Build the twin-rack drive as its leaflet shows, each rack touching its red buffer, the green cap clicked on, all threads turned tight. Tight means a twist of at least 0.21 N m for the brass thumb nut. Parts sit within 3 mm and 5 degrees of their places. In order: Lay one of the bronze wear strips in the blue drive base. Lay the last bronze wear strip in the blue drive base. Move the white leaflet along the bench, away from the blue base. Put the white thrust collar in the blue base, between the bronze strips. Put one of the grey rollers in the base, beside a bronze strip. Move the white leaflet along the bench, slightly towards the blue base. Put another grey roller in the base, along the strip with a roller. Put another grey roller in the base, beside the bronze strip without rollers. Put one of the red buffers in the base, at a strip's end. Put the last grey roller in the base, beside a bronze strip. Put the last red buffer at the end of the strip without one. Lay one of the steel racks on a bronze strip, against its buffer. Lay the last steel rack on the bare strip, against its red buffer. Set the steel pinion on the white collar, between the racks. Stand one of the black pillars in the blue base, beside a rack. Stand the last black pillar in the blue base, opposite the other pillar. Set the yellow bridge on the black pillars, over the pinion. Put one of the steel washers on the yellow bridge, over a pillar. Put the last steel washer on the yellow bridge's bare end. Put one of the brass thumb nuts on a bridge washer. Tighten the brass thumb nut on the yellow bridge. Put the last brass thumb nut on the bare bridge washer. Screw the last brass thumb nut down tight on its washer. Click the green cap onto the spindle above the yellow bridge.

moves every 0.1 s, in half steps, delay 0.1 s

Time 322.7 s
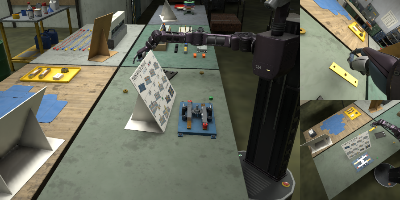C527 R481657683500600500401500514000t528565579i524592601m505533553r492531549l482532546e571620688

hold
hold
hold
Rt500499502i500500501m500500501
Rt499487513i499499501m500499510
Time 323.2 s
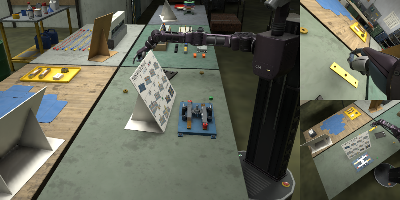C527 R481657683500600500401500513000t528565580i524593602m505533554r492531549l482532546e571620689

Rt495463525i498498502m500509534r500500501l500500501
Rt491441523i497497502m500535547r500501504l500500502
Rt488441511i497497502m501554538l501500503
Rt489459500i498498501m501546516l501500502
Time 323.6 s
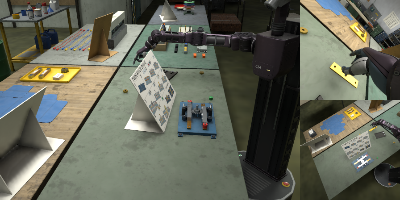C527 R481657683500600500401500513039t521520606i521591604m505553598r492532552l482532547e571620689

Rt493479496
Rm500509499r500501501l500501501
hold
Rt500499500r500501501 B499496499
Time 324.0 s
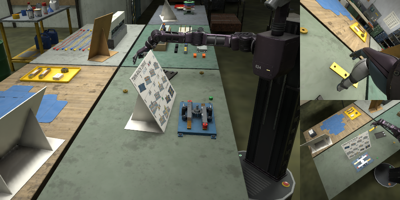C527 R481657683500600500401500513081t512490603i520589604m505589605r492533554l482532549e571620689

Rr500501501 B497486498
B495475496
Rr500500501 B494469495
B495475496
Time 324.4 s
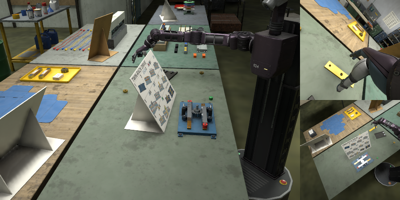C527 R478657693500600500401500514081t513490603i520589604m505590605r492534555l482533550e568620698

R502496497 B498487498
hold
hold
hold
